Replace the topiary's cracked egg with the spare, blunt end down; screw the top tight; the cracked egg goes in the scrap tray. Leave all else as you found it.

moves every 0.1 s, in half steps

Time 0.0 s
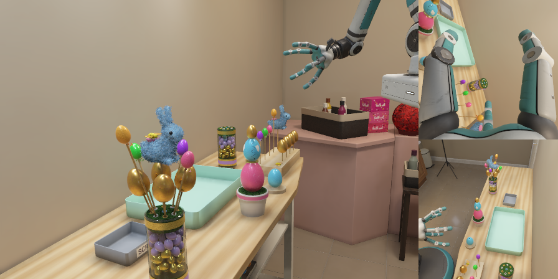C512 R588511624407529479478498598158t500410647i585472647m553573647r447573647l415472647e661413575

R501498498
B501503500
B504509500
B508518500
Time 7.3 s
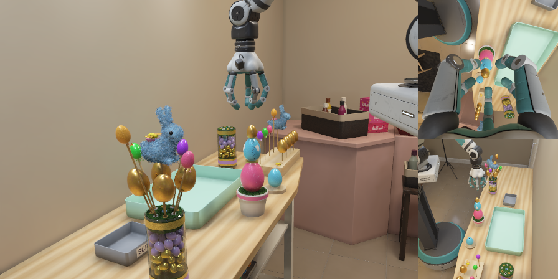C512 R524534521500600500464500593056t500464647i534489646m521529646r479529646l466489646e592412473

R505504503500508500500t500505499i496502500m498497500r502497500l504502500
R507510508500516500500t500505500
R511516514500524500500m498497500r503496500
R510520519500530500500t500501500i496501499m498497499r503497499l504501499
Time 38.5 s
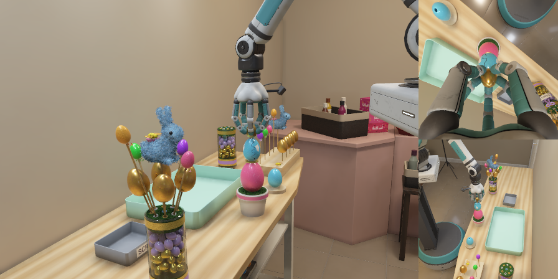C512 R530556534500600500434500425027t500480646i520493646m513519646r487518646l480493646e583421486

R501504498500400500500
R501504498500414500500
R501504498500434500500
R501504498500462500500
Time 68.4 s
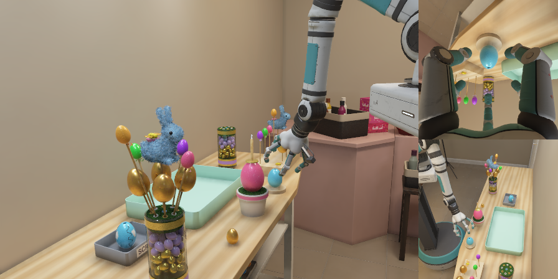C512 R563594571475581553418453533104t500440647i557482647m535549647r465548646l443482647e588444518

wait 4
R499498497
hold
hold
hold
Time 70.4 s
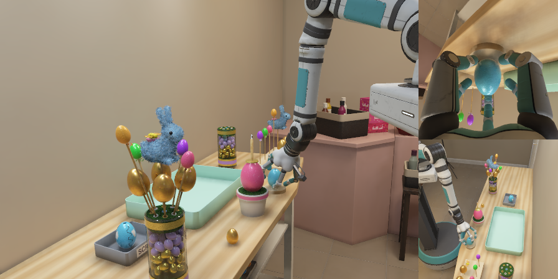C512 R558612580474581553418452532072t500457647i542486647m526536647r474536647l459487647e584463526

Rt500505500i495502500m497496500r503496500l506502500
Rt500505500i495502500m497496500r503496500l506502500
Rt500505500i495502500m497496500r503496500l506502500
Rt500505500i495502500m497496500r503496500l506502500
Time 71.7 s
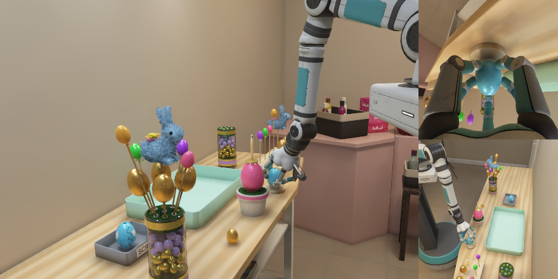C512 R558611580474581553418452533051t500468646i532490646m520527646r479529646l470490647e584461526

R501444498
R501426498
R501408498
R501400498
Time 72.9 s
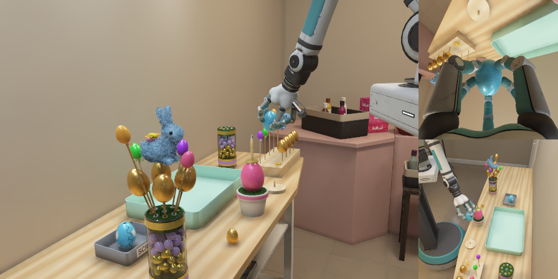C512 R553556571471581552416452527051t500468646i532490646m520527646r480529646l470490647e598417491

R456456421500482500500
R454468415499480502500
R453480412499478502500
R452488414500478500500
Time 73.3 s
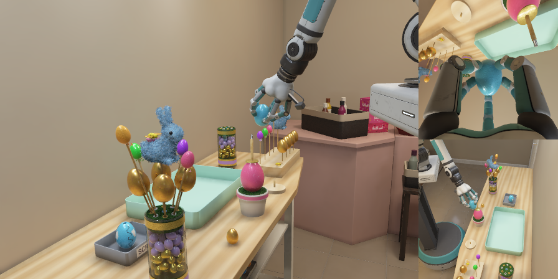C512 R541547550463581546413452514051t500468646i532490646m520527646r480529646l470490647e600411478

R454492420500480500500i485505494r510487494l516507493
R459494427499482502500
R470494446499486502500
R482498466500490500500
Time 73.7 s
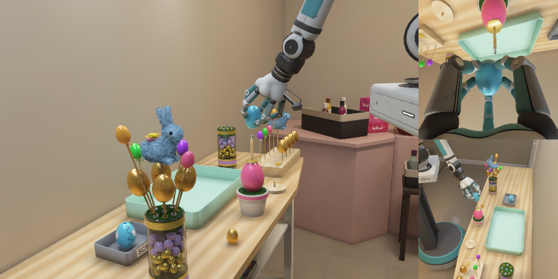C512 R533545535457580541412452502051t500468646i532490646m520527646r480529646l470491647e600409472

R491498482500494500500
R496498491
hold
hold
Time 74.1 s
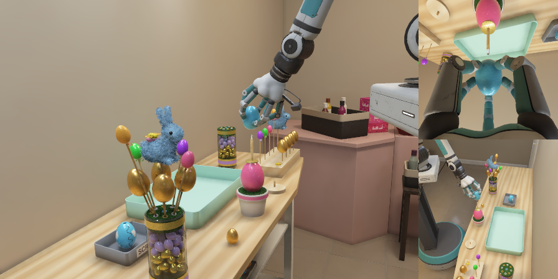C512 R531545532456580540412452500051t500468646i532490646m520527646r480529646l470491647e600409471

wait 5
R502500501
Rm489489494l516506493
hold
R502498501
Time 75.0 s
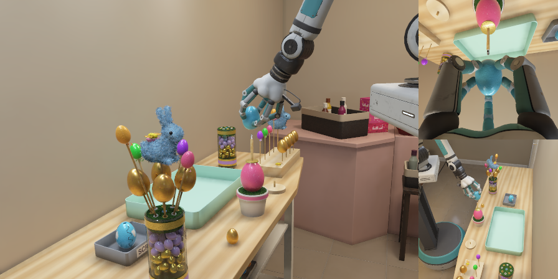C512 R531546532456580540412452500051t500468646i532490646m520527646r480529646l470491647e599409471

hold
R502500501
R503508499496500498500
R504516500494500495500
R504522502
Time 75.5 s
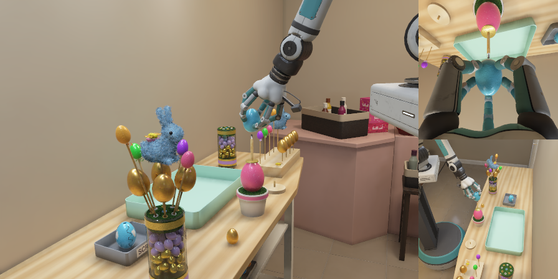C512 R531548532458582538411454501051t500468646i532490646m520527646r480529646l470491647e598410472

R502522501
R503522499
R503524499
R502530501
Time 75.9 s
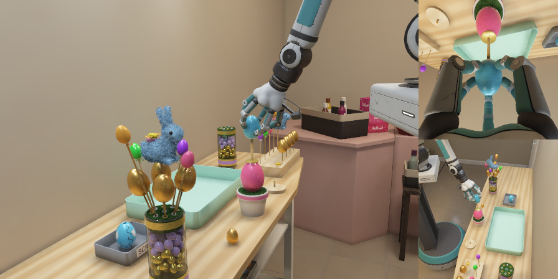C512 R531554532458582538411454501051t500468646i532490646m520527646r480529646l470491647e594412476

R502538501
R503548499
R503554499
R503550499
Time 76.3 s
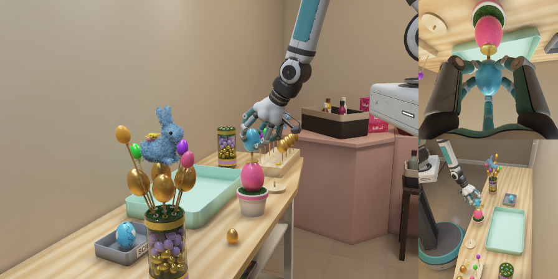C512 R531563532458583538411454501051t500468646i532490646m520527646r480529646l470491647e587418483

R503540499
R503528499
R503518499
R503508499
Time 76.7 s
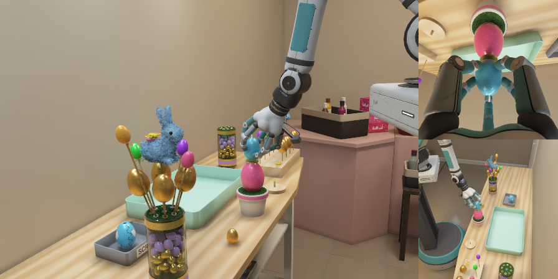C512 R531571532458582538411454501051t500468646i532490646m520527646r480529646l470491647e581422487

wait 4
Rt500505498i492503497m495494497r505493497l508503497
Rt500501500i499500500m500499500r500499500l501500500
Rt500499500i501500500m500501500r500501500l499500500
hold
Rt500499500i501500500m500501500r500500499l499500500
Rt500499500r499500500
Rt500495500i505498500m503504500r497503500l495498500
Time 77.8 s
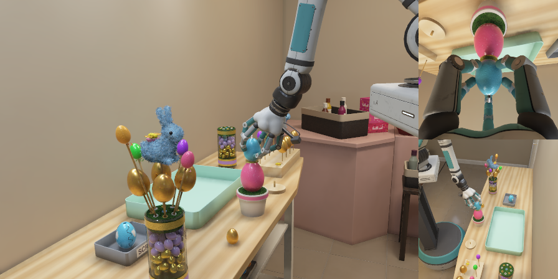C512 R531571532458583538411454501056t500466647i534490647m521529647r478531646l468490647e581422488

Rt500493500i506497500m505506500r495506500l492497500
Ri505498500m503505500r496505500
Rm501502500r498502500
Rr501499500
Rt500499500r501498500
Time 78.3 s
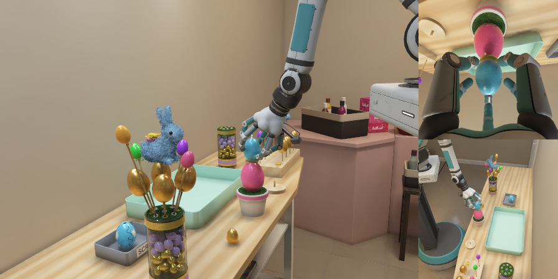C512 R531571532458583538411454501069t500459647i539488647m525534647r474536647l460487647e581422488

Rr501498500
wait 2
R506480497t500497500i503499500m502502500r499502500l498499500
R512458490t500493500i506498500m504505500r496505500l494498500
R515434481500498500500t500494500i506498500
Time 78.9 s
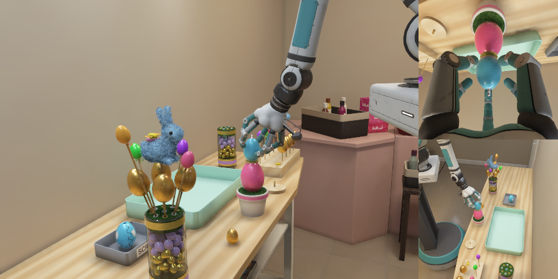C512 R532567531458583538411454501072t500456647i542487647m526536647r474535647l458486647e585419484

R513424471500492496500
R498436456500482491500
R482458443500472487500
R471478442501466485500
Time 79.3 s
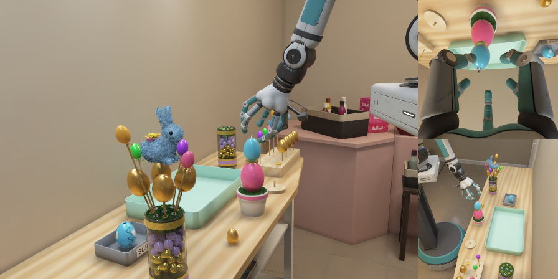C512 R532553522459585533409460489080t500452647i545485647m528539647r472539647l454485647e596411472

R469490443501466485500
R468496445503466486500
R470498446503466486500
R470502446503466486500
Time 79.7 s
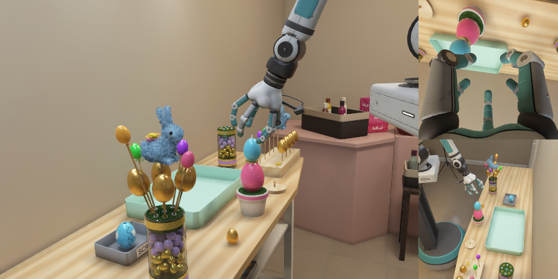C512 R526552511461589525411469468080t500452647i546485647m528539647r471539647l454485647e595410467

R470508449503466486500
R471514451501466485500
R475518453501466485500
R477522457500466487500
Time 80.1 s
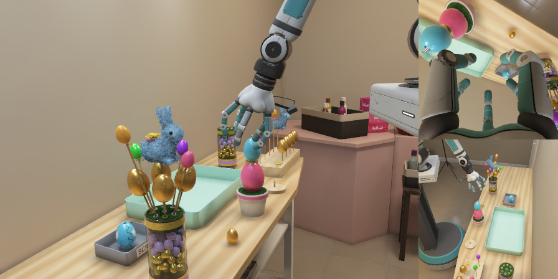C512 R519555499467593516421482442080t500452647i546485647m528539647r471539647l454485647e590411466

R478528459500466487500
R480536465503466486500
R483542468503468486500
R487550473501468485500
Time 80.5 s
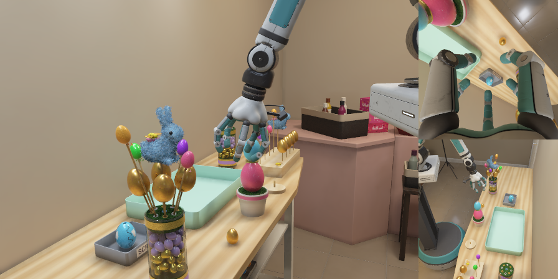C512 R515563491475596510437491423080t500452647i546485647m528539647r471539647l454485647e580416467

R489558478499466484500
R490568484499466484500
R492578489499468484500
R497590494499468484500
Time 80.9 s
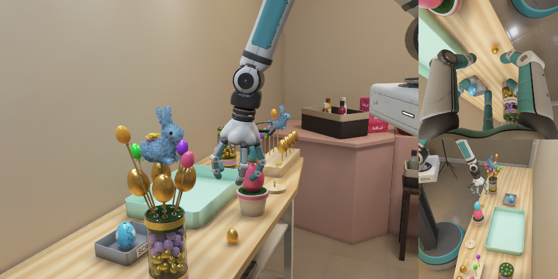C512 R512579487486599505458498409080t500452647i546485647m528539647r471539647l454485647e566426470

R499598497499468484500
R500596500498470486500
R502586501498474487500
R504564502497480489500
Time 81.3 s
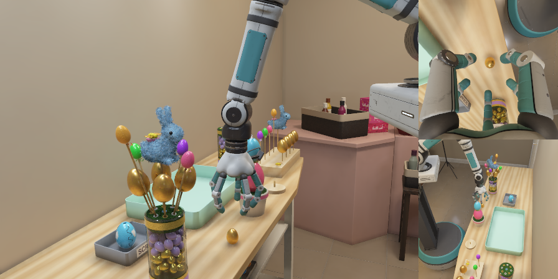C512 R512598486496600502477500403080t500452647i546485647m528539647r471539647l454485647e551443474

R502542501499486493500
R502522501499492497500
R502508501
R502500501
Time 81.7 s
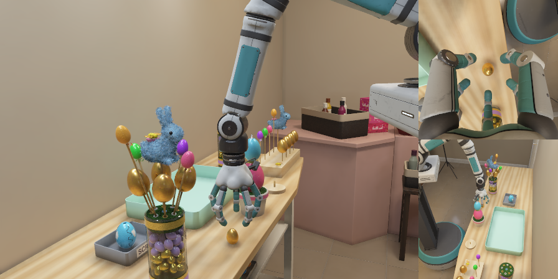C512 R512607486501600500487500401080t500452647i546485647m528539647r471539647l454485647e548449475

hold
hold
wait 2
R497516494500498500500t500504500i496501500m498497500r502497500l505501500
R490536488t500507500i493502500m495494500r504494500l508502500
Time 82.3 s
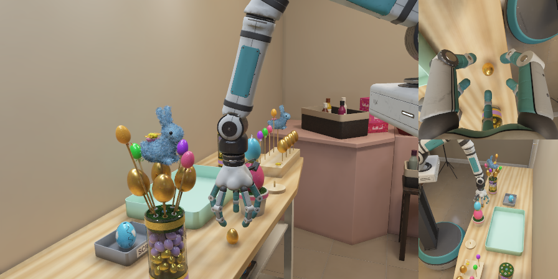C512 R512608486500600500487500401079t500453647i545486647m528539647r472538647l455485647e547450475

R490546488500496500500t500510500i490503500m494491500r506492500l511503500
R493544492t500511500i489503500m493490500r507491500l511504500
R497536496t500511500i489504500m493490500r507491500l511504500
R500526500t500511500i488504500m493490500r507490500l511504500
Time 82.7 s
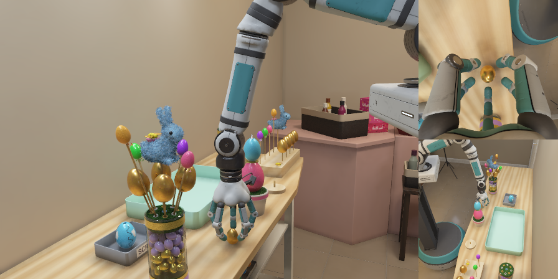C512 R510617484501600500489500401058t500464647i535488647m522530647r478530647l465489647e542459474

R502514501t500511500i488504500m493490500r507490500l512504500
Rt500506500i494502500m496495500r505494500l507502499
Rt500506500i494502499m496495499r504496500l506502499
Rt500503499i496501498m497496498r502497498l505502498
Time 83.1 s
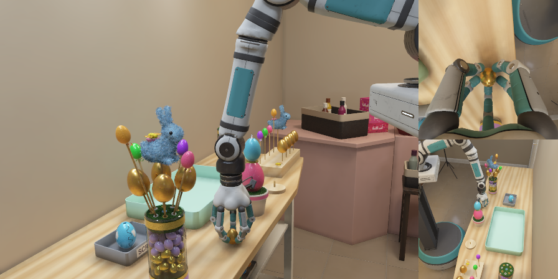C512 R510620484500600500489500401034t500475647i524492647m515520647r485520647l477492647e542461475

Rt500508497i489504495m493490495r506491495l512504495
Rt500502499i498501499m498498499r502498499l502501499
Ri500500501r500500501
Rt500504498i496501498m496495497r503496498l506502497
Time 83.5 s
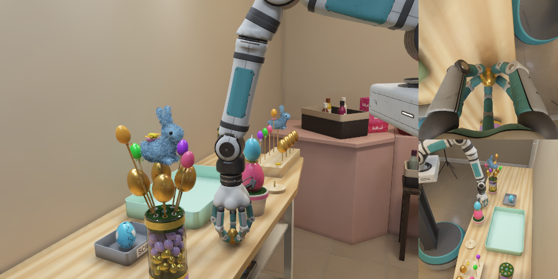C512 R510620484500600500489500401030t500477646i521493646m514519647r486519646l479493647e542461475

Rt500507497i490503495m493491495r506492495l511503495
Rt500508496m493490494r507491494l512504494
Ri490503495
hold
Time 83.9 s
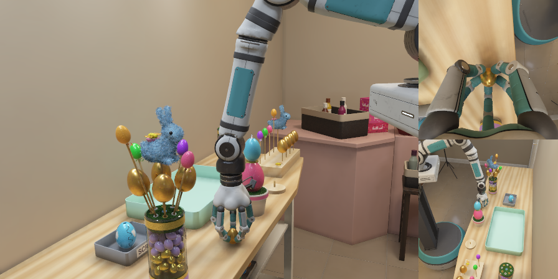C512 R510620484500600500489500401028t500478646i521493646m513518646r487518646l479493646e542461475

Ri489503495m492490494
Rr507491495l512504494
R502496501t500508497m492489494
R502482501
R502462501500498500500t500508496m492490494
R502440501500494500500
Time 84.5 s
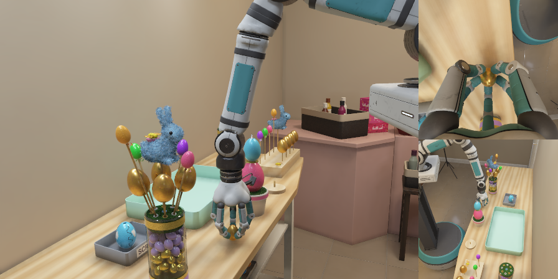C512 R510616484500600500490500401028t500478646i521493646m513518646r487518646l479493646e543457474

R502422501500490500500t500507497i491503496m493492495r505493496l510503495
R503408504500482500500t500506497
R505402507500474500500
R511404522500474500500
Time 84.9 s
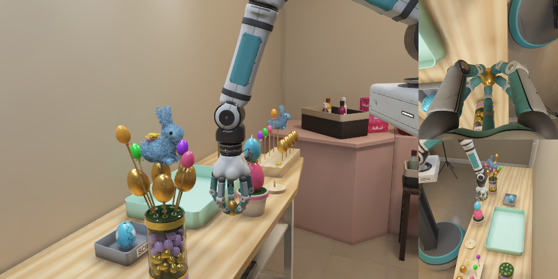C512 R510597485500600500503500400028t500478646i521493646m513518646r487518646l479493646e552442472

R518408539500476500500
R522414552498478499500
R524420558498480499500
R526424563500482500500
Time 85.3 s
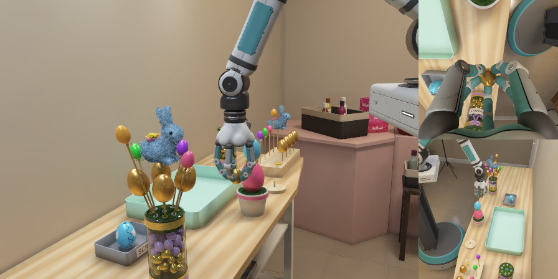C512 R514578495500600500520500402028t500478646i521493646m513518646r487518646l479493646e565428475

R527426566500484500500
R530430568501484498500
R532432569501484498500
R531432570500484500500
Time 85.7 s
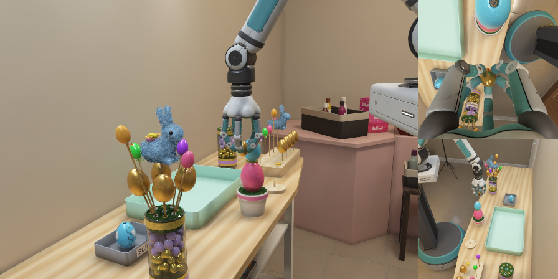C512 R520564508500600500531500405028t500478646i521493646m513518646r487518646l479493646e577421477

R530434572500484500500
R532440573501482498500
R532448573501478498500
R528468564500476500500
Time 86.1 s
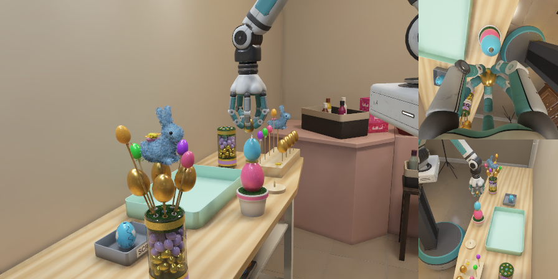C512 R527549526500600500546500411028t500478646i521493646m513518646r487518646l479493646e586417480

R522490548500478500500
R514508525503482499500t500507497i490502495m493491495r507493496
R506516510503488499500
R502512501500494500500
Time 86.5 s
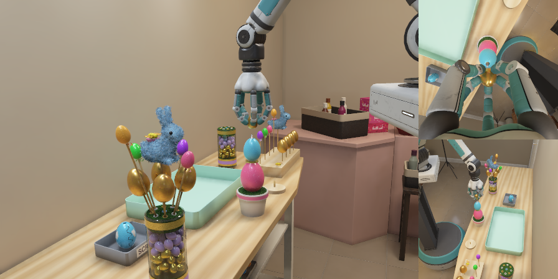C512 R530549533500600500558500418028t500478646i521493646m513518646r487518646l479493646e586418483

R502504501
hold
R503500499
hold
hold
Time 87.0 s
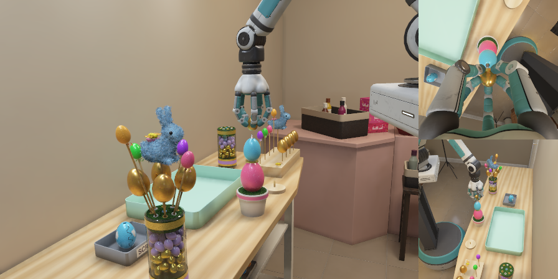C512 R530550533500600500558500419028t500478646i521493646m513518646r487518646l479493646e586418483

Rt500506497i491503496m493492495r506494496l509503496
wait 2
R502502501
R501506503502498501500
R501512503
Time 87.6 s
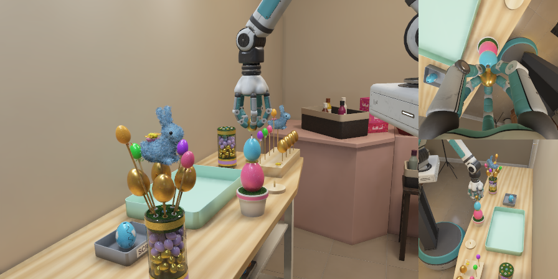C512 R530552533500600500559500419029t500478646i521493646m513518646r487518646l479493646e585419484

R501516503
R501516503
R502514501
R503510499
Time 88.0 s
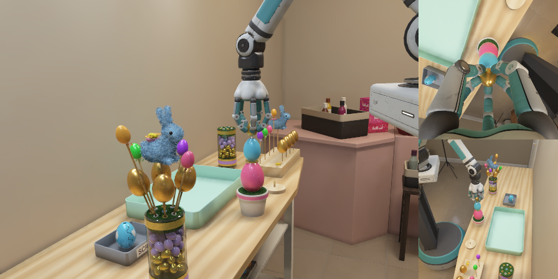C512 R530555534500600500559500419029t500478646i521493646m513518646r487518646l479493646e583420485

R503508499i490503495r506493496l510503495
hold
hold
Rt500509496i488504494m491489493r508490494l514503493
R502500501500502500500t500514493i481506489m487483488r512484489l521506488
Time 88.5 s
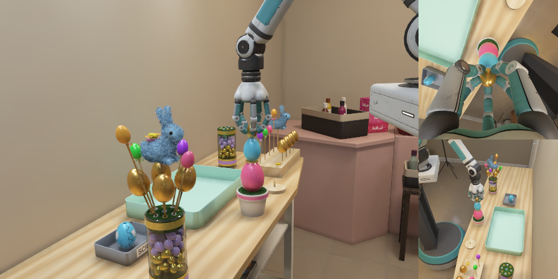C512 R530556534500600501559500419028t500478646i520493646m513518646r487518646l479493646e583421486

Ri480506488m486483487r513483488l522506487
hold
R503502499m486483488
R503506499499506502500t500514493
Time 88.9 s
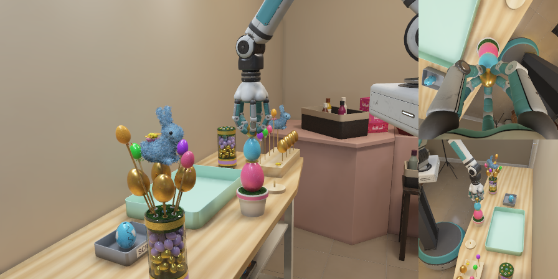C512 R530556534500600501558500419027t500479646i520494645m513518646r487518646l479494646e583421486

R503506499500536500500
R502504501500568500500
R502504501500588500500
R502506501500598500500
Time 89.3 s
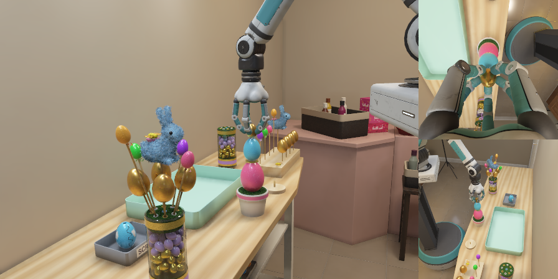C512 R530556534500600501508501400027t500479646i520494645m513518646r487518646l479494646e583421486

R502504501500602500500
R502504501500604500500
R502504501500604500500
R503504499500602500500
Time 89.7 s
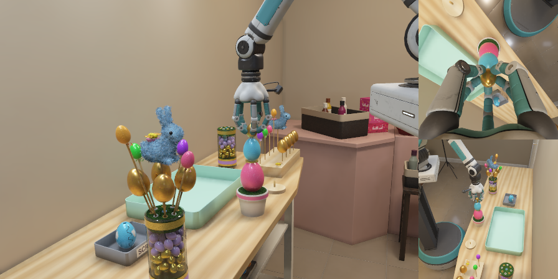C512 R530556534500600501436501423027t500479646i520494645m513518646r487518645l480494646e583421486

R502504501500602500500
R502504501500604500500
R502504501500604500500
R502504501500602500500
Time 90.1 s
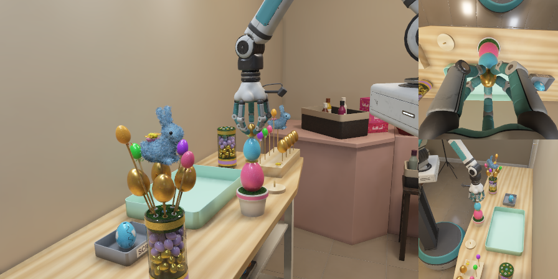C512 R530556534501600500400501490027t500479646i520494645m513518646r487518645l480494646e583421486

R502504501500602500500
R503504499500604500500
R503504499500604500500
R502504501502604501500
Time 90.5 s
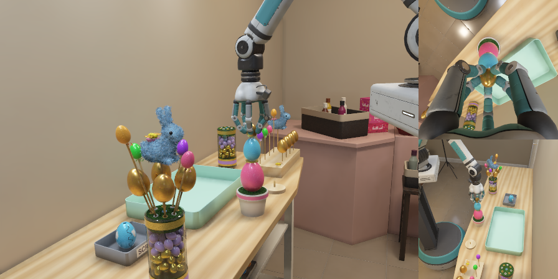C512 R530556534501600500422501563027t500479646i520494645m513518646r487518645l480494646e582421486

R502504501502604501500
R502504501500602500500
R504504502499602502500
R504504502500604500500
